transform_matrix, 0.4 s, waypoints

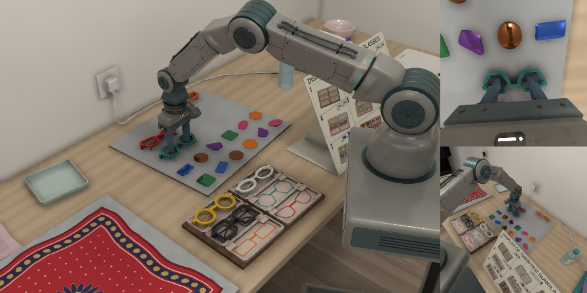R 664 -204 812, 0 0 -100, 44 90 0, 58. Base. Camera 237 992 1719, 19 -78 -59, -97 -23 -2
matrix: -0.896 0.443 -0.002 0.664 0.443 0.896 0.001 -0.204 0.002 0.001 -1.000 0.812; gripper: 0.058
base: 0.000 0.000 0.000

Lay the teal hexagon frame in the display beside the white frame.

matrix: -0.896 0.443 -0.001 0.665 0.443 0.896 0.001 -0.204 0.001 0.001 -1.000 0.811; gripper: 0.018
